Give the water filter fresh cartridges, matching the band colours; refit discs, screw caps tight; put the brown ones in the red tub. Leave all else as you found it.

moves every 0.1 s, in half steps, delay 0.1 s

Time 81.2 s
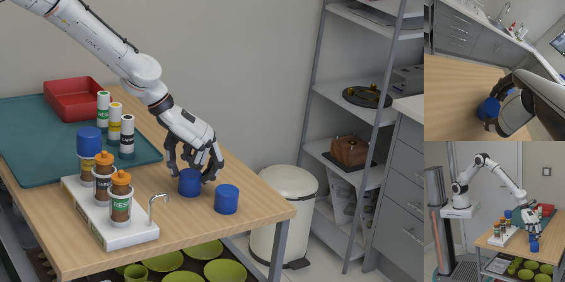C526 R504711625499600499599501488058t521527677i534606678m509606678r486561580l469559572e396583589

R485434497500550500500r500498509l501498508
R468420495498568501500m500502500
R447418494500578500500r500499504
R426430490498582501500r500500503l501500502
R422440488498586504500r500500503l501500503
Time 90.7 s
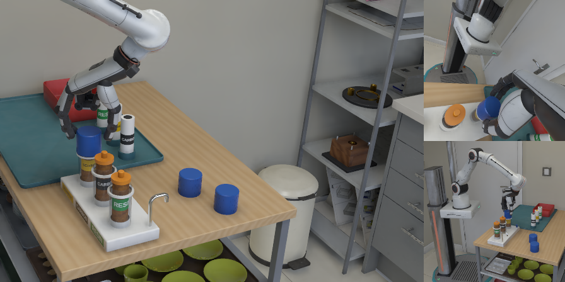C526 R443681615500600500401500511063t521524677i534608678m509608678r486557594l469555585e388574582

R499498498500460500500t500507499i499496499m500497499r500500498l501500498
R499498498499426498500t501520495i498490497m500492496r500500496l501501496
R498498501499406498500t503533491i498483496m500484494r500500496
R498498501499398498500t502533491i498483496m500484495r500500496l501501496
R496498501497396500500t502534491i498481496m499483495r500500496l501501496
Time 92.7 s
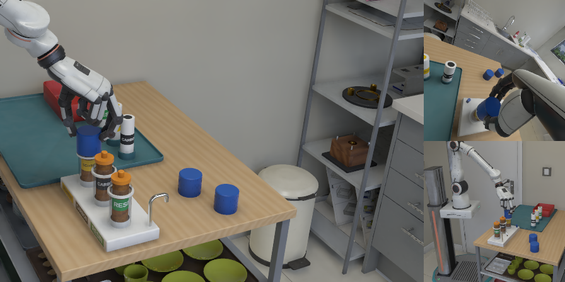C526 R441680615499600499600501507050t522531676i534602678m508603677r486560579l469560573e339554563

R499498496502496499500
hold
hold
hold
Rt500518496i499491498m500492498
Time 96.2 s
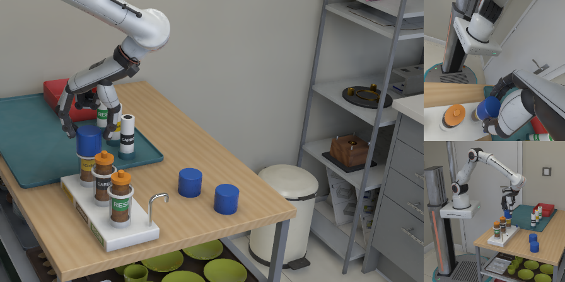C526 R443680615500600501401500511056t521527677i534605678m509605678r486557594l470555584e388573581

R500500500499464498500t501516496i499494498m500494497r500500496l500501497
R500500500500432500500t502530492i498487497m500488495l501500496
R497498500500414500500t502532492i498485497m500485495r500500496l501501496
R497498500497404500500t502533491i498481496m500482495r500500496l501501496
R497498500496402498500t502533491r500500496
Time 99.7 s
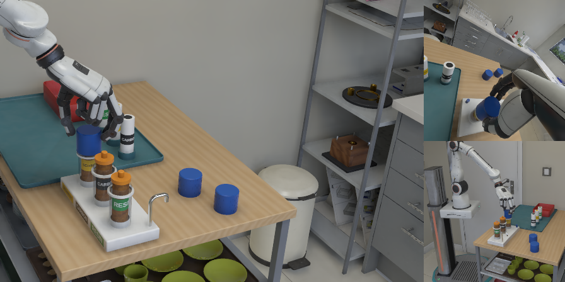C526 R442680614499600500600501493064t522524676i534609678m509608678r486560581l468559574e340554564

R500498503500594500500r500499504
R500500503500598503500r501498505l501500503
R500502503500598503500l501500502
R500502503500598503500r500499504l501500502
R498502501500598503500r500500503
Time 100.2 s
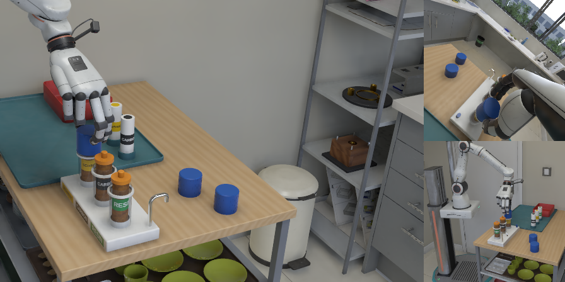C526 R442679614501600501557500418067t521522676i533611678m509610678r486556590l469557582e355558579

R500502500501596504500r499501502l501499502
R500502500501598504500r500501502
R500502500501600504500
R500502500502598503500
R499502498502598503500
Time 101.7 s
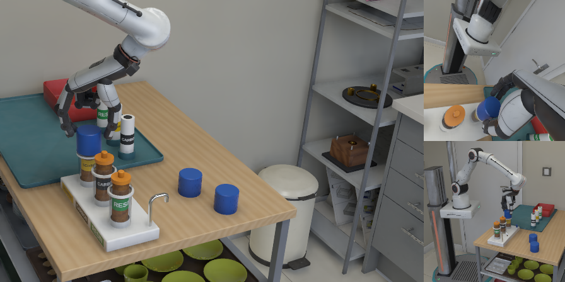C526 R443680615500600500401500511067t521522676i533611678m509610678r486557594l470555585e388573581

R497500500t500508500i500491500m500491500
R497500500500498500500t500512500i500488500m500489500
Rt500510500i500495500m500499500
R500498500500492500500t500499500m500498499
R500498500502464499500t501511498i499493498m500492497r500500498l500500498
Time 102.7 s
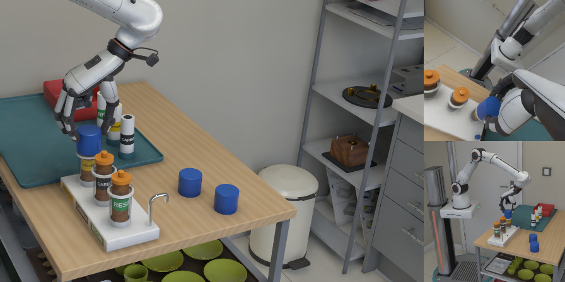C526 R442680615500600502414501449050t521531676i534602678m508602678r486557589l470556581e385574589

R497498500498402497500m500481494r499501496l500501497
R500498500499400498500t503534491i498482496r499501496l500501497
R500498500497400500500t502532492i498483496m500483495r499501496l500501497
R499498498496402498500t502531492m500484495r500501496l500501497
R499498498498402497500t502530492i498484496
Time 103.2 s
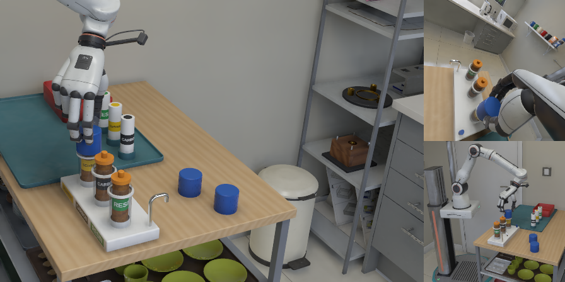C526 R442680615499600501492501400049t521531676i534601678m508601678r486558583l470558575e370566589

R499498498499400498500t503528493i498485497m500485496r500502498l500501498
R499498498499402498500l500501499
R499498498500404497500r499502499
R498498497500404497500r499502499
R499498496500406497500
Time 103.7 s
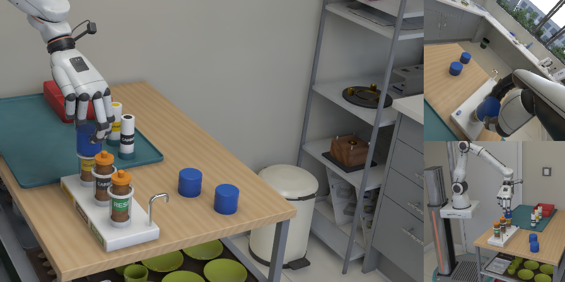C526 R442680615498600499577501436050t521530676i534601678m508601678r486560580l469559573e351556575

R499498496500414497500
R498500497502424499500t501527494i498486497m500486496
R498500497502440499500
R499500496502452499500
R499500496502472499500
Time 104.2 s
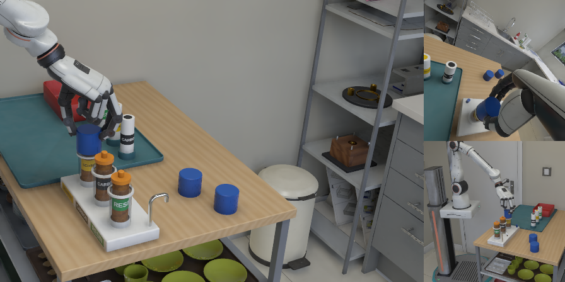C526 R442680615499600499600501508050t522531676i533602678m508601678r485561580l469559572e339554563

hold
hold
Rt501523495i499488497m500488496
Rt500510499i500495499m500495499
Rt500499500i500501500m500501500
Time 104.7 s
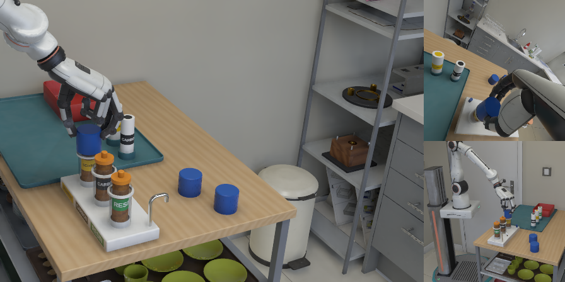C526 R442680615500600499598500521050t522530676i534602678m509601678r485561580l469559572e337554562

R500500497500506500500t500499500
R499500498500520500500t500498500i499502500m500501500
R499500498500536500500t500498500i499502500m500502500
R500498500500556500500t500496500i499504500m500505500r500500501l500500501
R501496502502574499500t500494500i500507500m500508499r501497504l500500504
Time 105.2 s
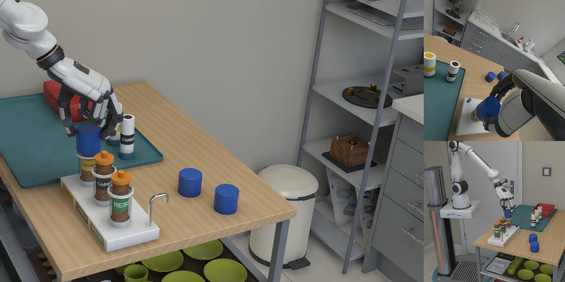C526 R441680614499600499600501506056t522528677i533605679m509604679r485561580l469559572e338554562

R501498502500586500500i500505499m500505499r500497509l500499505
R501498502498594501500t500498500r500499506l501498505
R500500503498596501500i500499500r500499504l502496506
R498500504500598503500r500500503l502497505
R500502503500598503500l501498504
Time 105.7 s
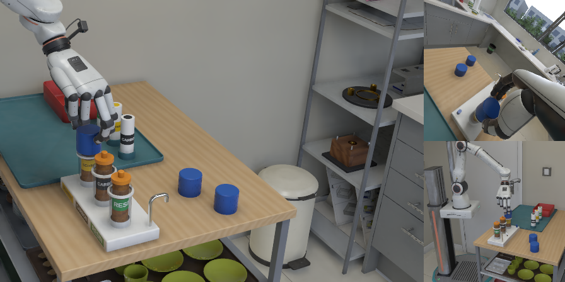C526 R442679614501600500572500430067t522523677i533611678m509611678r486558587l469557579e351556575

R501502502500598503500r500500503l500500503
R500502500501600504500r500500503
R498502501501598504500r500500503
R500502500502596503500
R500502500502598503500
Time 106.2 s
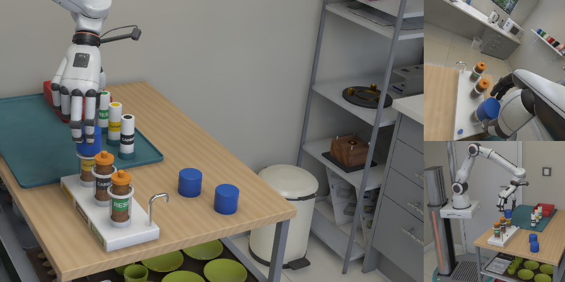C526 R442679615501600500485500401066t522523677i533610678m509611678r486558592l469555584e371566590

R499502498502598503500
R500502500504598502500
R502502499504598502500
R500500497504596502500
R499500498506592501500
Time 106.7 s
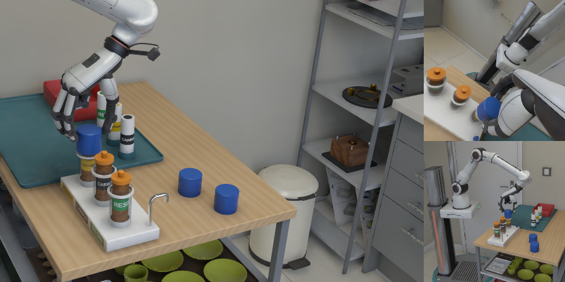C526 R442680615501600499411500455066t522523677i533610678m509611678r486558593l469555584e386574589

R499498498506582501500
R500496500504550499500
R500496500504516499500
R498498501504502499500
hold
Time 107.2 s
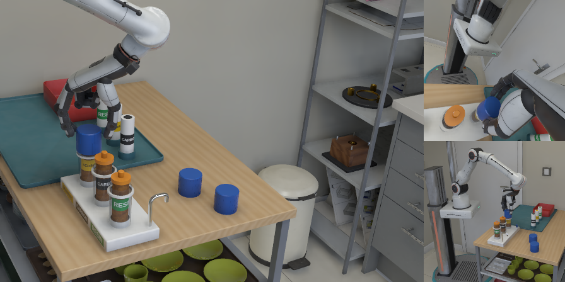C526 R442680615500600499401500511066t522523677i533610678m509611678r486558593l469555584e388573582

Rt500503500i500497500m500497500
Rt500508500i500491500m500492500
Rt500512500i500487500m500488500
R499498498500498500500t499511500i500494500m500489500
R499498498500492500500t500504499i500497499m500499499
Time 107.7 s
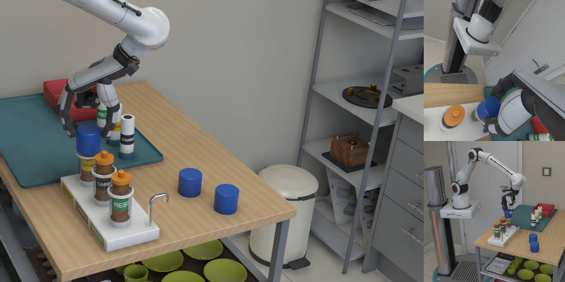C526 R442680615500600500401500511054t522529677i533604679m509604678r486558593l469555584e388573581

R499500498500460500500t501518496i499491498m500494497r500500497l501501497
R499500498500428500500t502531492i498484496m500487495r500500496l501501496
R498498501499408498500t503533491i498483496m500485495r500500496
R498498501499398498500t503536490i498479495m500481494r500500496l501501496
R498498501497396500500r500500496
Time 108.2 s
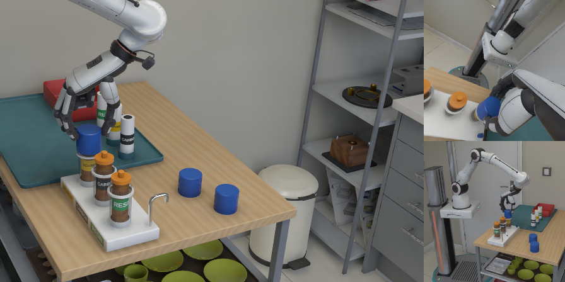C526 R442680615500600502407501464051t521531676i534603678m509603678r486558590l470556581e386574587

R498496501496396498500r500501496l501501497
R499496498496396498500r500501496l500501497
R499496498498396497500
R499496498499396498500t504536490i497481496m499483495r499501496l500501497
R499496498499398498500
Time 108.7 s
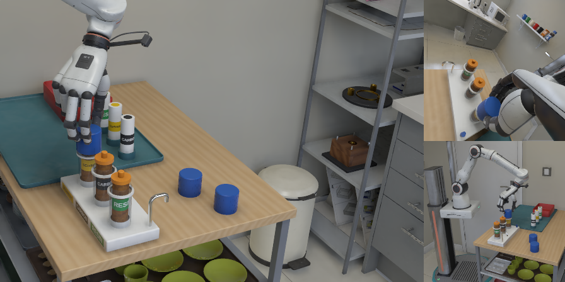C526 R442680615499600501480501402050t521531676i534602678m509602677r486558584l470558576e372567590

R499496498498396497500t505536490r499501497l500501497
R499496498498396497500
R499496498499396498500r500502498l500501499
R500496497500398497500
R500498497500402497500
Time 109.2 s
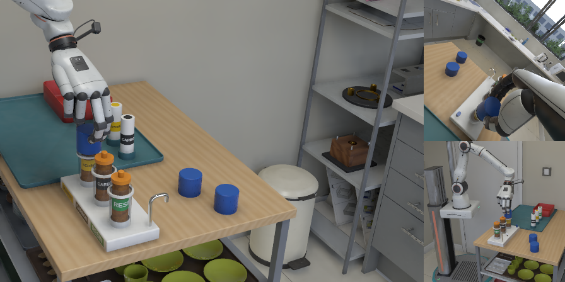C526 R442680615498600500572501431050t521531677i533602678m508602678r486560580l469559572e352557576

R500498497500406497500
R500498497500420497500
R498498497502436499500
R498498497502448499500
R500498497503460498500
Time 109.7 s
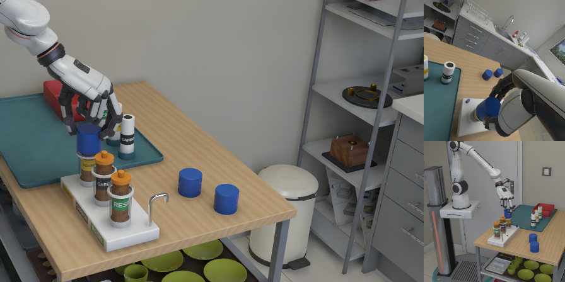C526 R442679615498600498600502506050t522531677i533602678m508602678r486561579l469560572e339554563

R500498497502470499500
R500498497502476499500
R499500498502480499500
R499500498502484499500
R499500498501484502500
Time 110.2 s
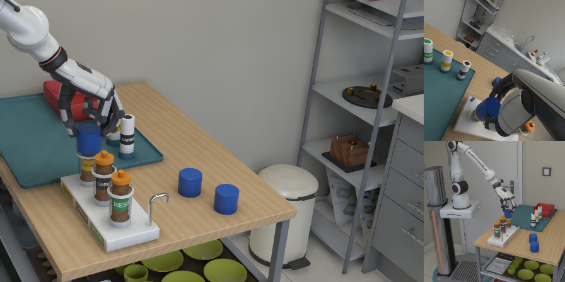C526 R442679614500600499594501535050t522531677i533602678m508602678r486561579l469560572e337554562

R499500498501484502500
R499500498502482499500
R499500498502482499500
R499500498500480500500
R500500500500476500500
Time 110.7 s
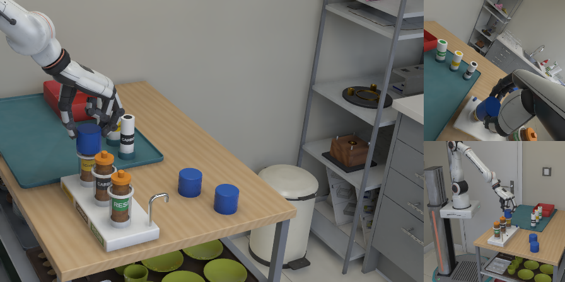C526 R442679614500600499587500549050t522531677i534602679m508602678r486561579l469560572e338554562

R499500498500472500500
R499498498500468500500
R500498500503460500500
R500498500503450500500
R499498498500440500500
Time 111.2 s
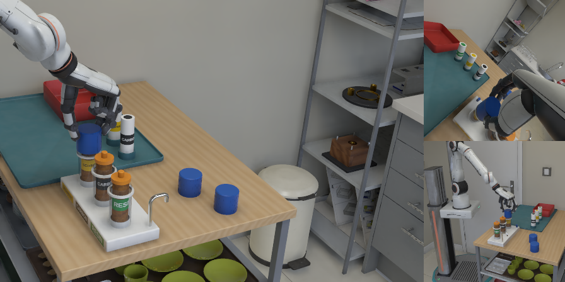C526 R442679614500600499569501573050t522531677i533602679m508602678r486561579l469560572e342554563

R500498500500428500500t502536490i498480495
R500498500501416502500
R500496497500406503500
R502496499500400503500
R502494499500398503500
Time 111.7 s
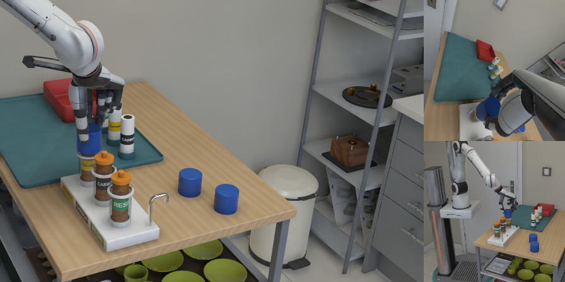C526 R442679614502600499502501600050t522531677i534602678m508602678r486561579l469560572e360557566

R502492499498400504500
R500492500498406504500
R499492498497430502500
R499498498497468502500
R499500498497494502500
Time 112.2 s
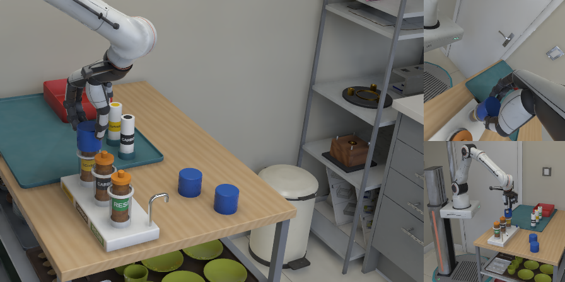C526 R442678615502600502424500566050t521531677i534602678m508602678r486561579l469560572e380566573

hold
hold
hold
hold
R499498496
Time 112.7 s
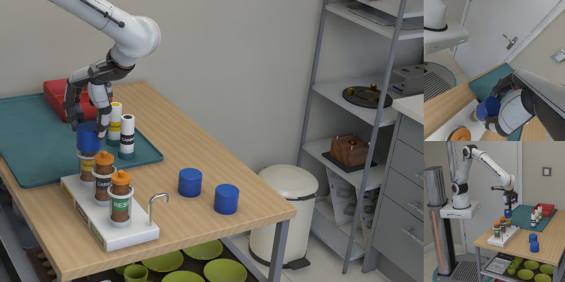C526 R442678615501600501423500563050t521531677i534602678m508602678r486561579l469560572e381567573

hold
R499498498
hold
hold
R499478498500510500500
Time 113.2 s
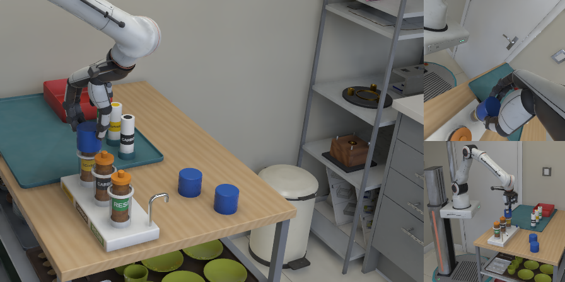C526 R442678614501600500423500564050t521531677i534602678m508602678r486561579l469560572e381567573

R497456500500520500500
R494430502500532500500
R487422513500542500500
R470450539500544500500
R454492565502544499500t505536490
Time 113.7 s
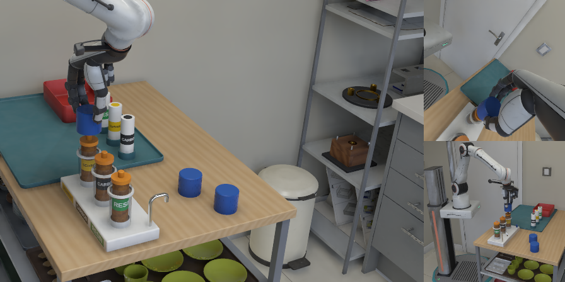C526 R442665616501600500440501580050t521531677i534602678m508602678r486561579l469560572e372562570

R452534571502544499500
R456560563503542500500
R464578551504542499500
R471584544505544496500
R471588541505550496500
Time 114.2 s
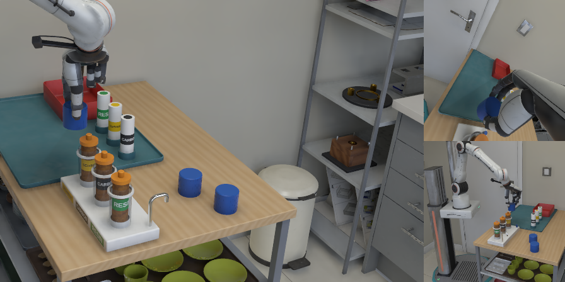C526 R431675633499600498478501598050t522531677i534602678m508602678r486561579l469560572e360558570

R471590538503556498500
R473582534503550498500
R476574531503540495500
R482568522503532495500
R487564513502524496500
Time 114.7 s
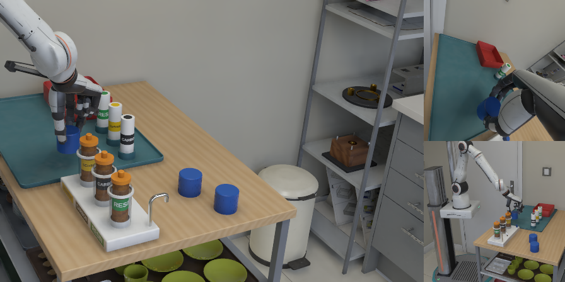C526 R424698643499600499525501597050t522531677i534602678m508602678r486561579l469560572e360558575

R492550503500518497500
R497534500500512497500
R499520496500506497500
hold
hold
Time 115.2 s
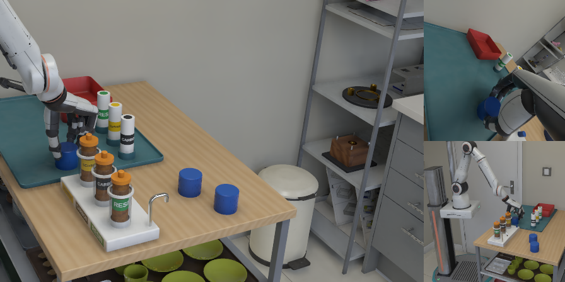C526 R422710645500600499540501592050t522531677i534602678m508602678r486561579l469560572e364561580

hold
hold
Rt503531492i497483496m501486496
R500500500500502500500t501513498i499493499m500494499
Rt500499500i500501500m499500500
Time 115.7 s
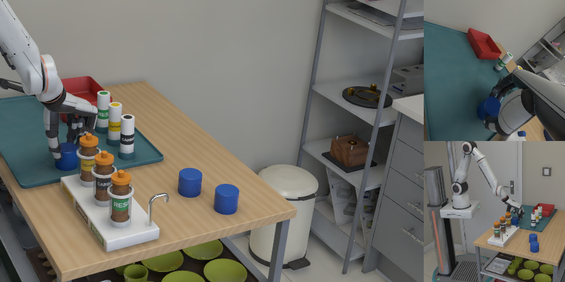C526 R422710645500600499540501592050t522531677i534602678m508602678r486561579l469560572e364561580

Rt500499500m499501500
Rt500499500i500502500m500502500
R499496498502502499500t500499500i500502500m500502500
R499476498502504499500t500496500i500505500m500504500r500500501l500500501
R500452497500504500500t500492500i500507500m501507500r500496504l500500504
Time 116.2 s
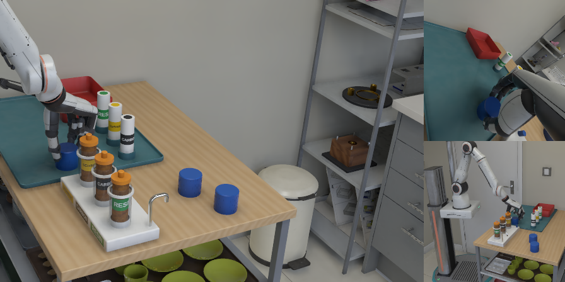C526 R422710645500600499541500591056t522528677i534605679m508605678r486561579l469560572e364560580

R504434489500510500500t500495500i500505500m501505500r500497509l501497507
R511426476500518500500r500499506l501496508
R524424456498524501500r500500504
R535426439498526501500r500500503l500500502
R542430428498528501500i500499500l501500503
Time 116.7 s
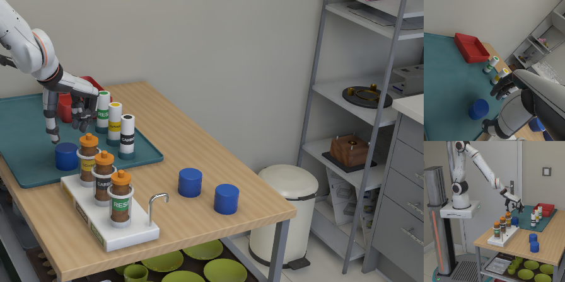C526 R425693640501600500553500585067t522522677i534611679m509611678r486558588l469556581e349555570

R546434425498528501500r500500503
R547440424498528501500r500500503
R547450421496528501500r500500503l501500501
R540472432496522501500
R530494451497516500500l500500501
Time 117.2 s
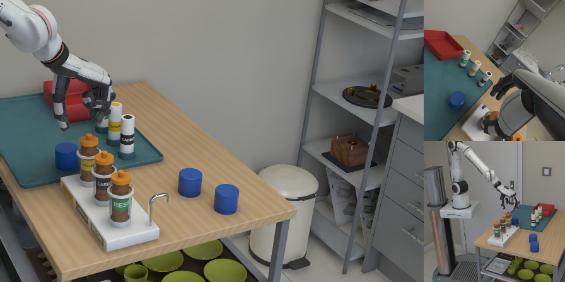C526 R437675620500600501573499568067t522522677i534610679m509611678r486557592l470556584e336554561

R517504474r500500501
R505502491497502500500
hold
hold
hold
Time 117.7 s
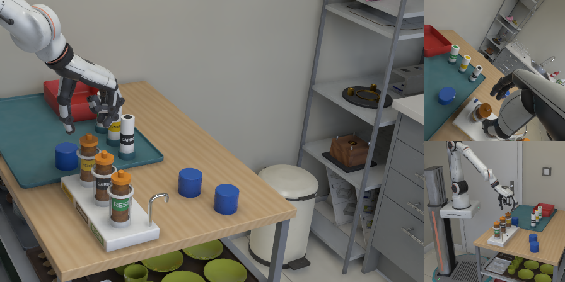C526 R441674614500600500578500562067t522522677i534610679m509611678r486557594l469556585e336554561

hold
R500500500
hold
R500500500
R500500500
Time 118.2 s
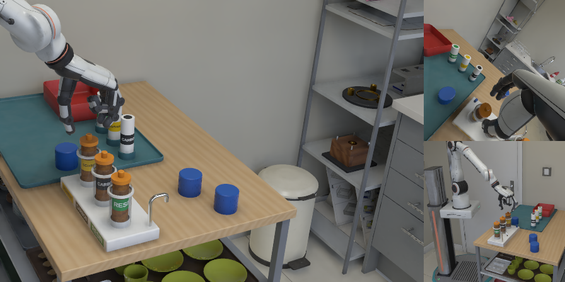C526 R442675614500600500578500562067t522522677i534610679m509611678r486557594l469556585e336554561

hold
hold
Rt500506500i500493500m500493500
Rt500512500i500487500m500488500
R500500500500498500500t500512500i500486500m500487500
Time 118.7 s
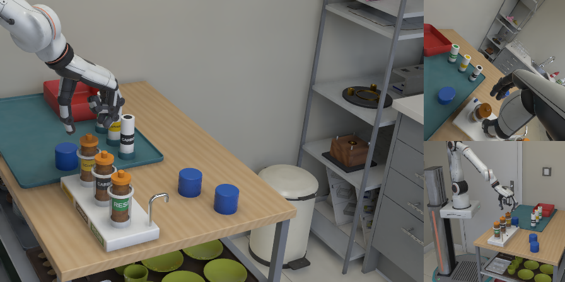C526 R442675614500600500578500562065t522523677i534608679m509609678r486557594l469556585e336554561

Rt500511499i500486499m500487499
Rt500510499i500492499m500487499
R500500497t499510500i500493500m500494500
R500514497t499508500i500496500m500495500
R502528499500502500500t500501499i499497499m500498499l501500499
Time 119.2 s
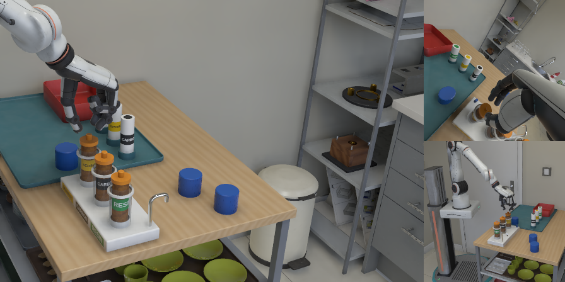C526 R442675614500600499578500563027t522541676i534590678m509589678r486557594l469556585e337554561

R500530500t501511496i498491497m500491497r500500497l501500497
R500522500t500499500i499500500m501500500r500499500l501500500
R499512498t501509498i500496499m500497499r500500498l500500499
Rt502517495i499493498m499494497r500501496l500501497
Rt503526491i498488496m499488495r500500496l501500496
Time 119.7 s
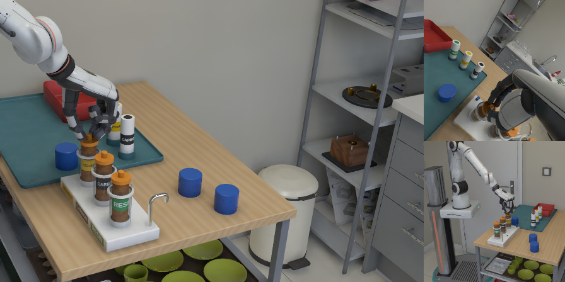C526 R442681614500600499578500562016t522548675i533584677m509585677r486557593l470556584e341554563

Rt501515495i499492497m500493497r500500496l501501496
Rt501505499i499492498m500499500r500500496l501501497
Rt500498501i500497500m500503502r500501496l501501497
Rt500496502m500504503r500501496l500501497
R500498500500498500500t500498501i499497499m500502502r499501496l500501497
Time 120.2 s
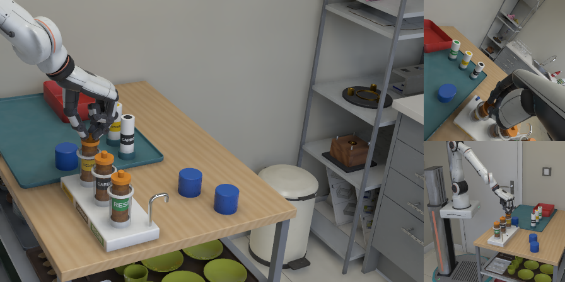C526 R442681614500600499578500562003t522556673i533582677m508579675r486557586l470557578e341554563

Ri500498500m500500501r499501496l500501497
Rt501500500i500500501r499501497l500501497
R499500498500498500500r500502499l500500499
Ri500499500
Rl501500501
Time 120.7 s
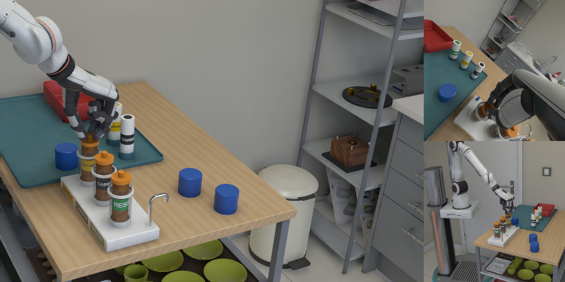C526 R442681614500600499577500564007t522553675i533581678m508581677r486559581l469559573e341554563

R500498500r500500501l501500501
R500494500500504500500
R500484500
R499470498
R517464509500498500500t500501500m500499500
